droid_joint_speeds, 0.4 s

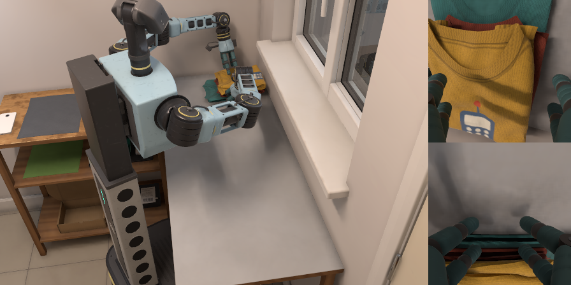R joints 71 -7 -88 54 -105 53 84, 533 184 35, 19 46 -87, -92 39 0, 44, tips 18 -30 131, 19 30 131, -19 30 131, -19 -30 131. L joints 84 44 -89 47 -72 82 69, 597 347 93, 2 -32 -95, 37 88 -29, 112, tips 19 66 131, 19 -66 131, -19 -66 131, -19 66 131. Torso joints 649. Base. Camera -334 -1124 1119, 37 67 -65, 86 -51 -3

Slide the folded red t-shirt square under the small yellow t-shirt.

[-0.01, -0.02, 0.00, -0.05, 0.01, -0.01, -0.03, 0.61, 0.000, 0.000, 0.000, 0.000, 0.000, 0.000, 0.000, 0.000, 0.000, 0.000, 0.000, 0.000, -0.05, -0.07, 0.00, -0.11, 0.01, 0.00, -0.04, 0.00, 0.000, 0.000, 0.000, 0.000, 0.000, 0.000, 0.000, 0.000, 0.000, 0.000, 0.000, 0.000, 0.000, 0.000, 0.000, 0.000]
